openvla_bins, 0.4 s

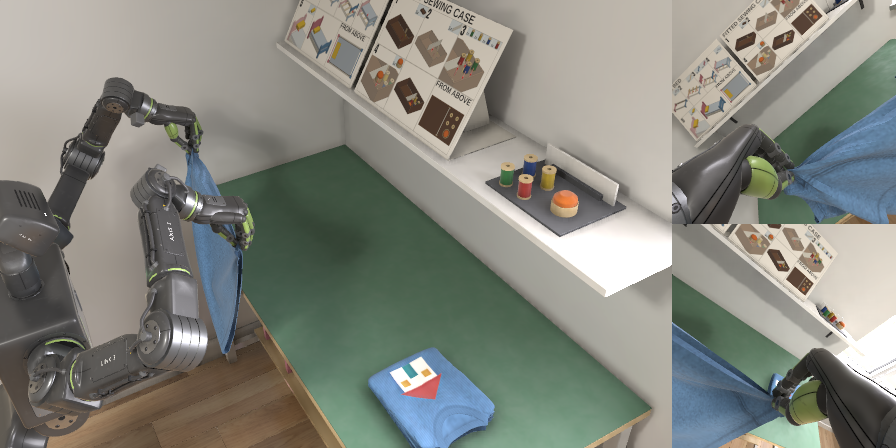R -196 30 1399, 24 73 64, 89 -43 16, 0, tips 16 36 125, 22 48 125, 7 48 125, -12 47 122, -27 49 109. L -357 -189 1713, 23 73 64, -89 42 -16, 0, tips 15 -39 124, 21 -53 126, 4 -51 126, -12 -47 121, -27 -49 109. Base. Camera 1239, -6 -81 -59

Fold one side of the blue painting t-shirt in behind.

134 160 153 123 118 133 0 128 128 128 128 128 128 128 128 128 128 128 128 128 128 128 126 162 151 124 118 133 1 128 128 128 128 128 128 128 128 128 128 128 128 128 128 128 128 128 128
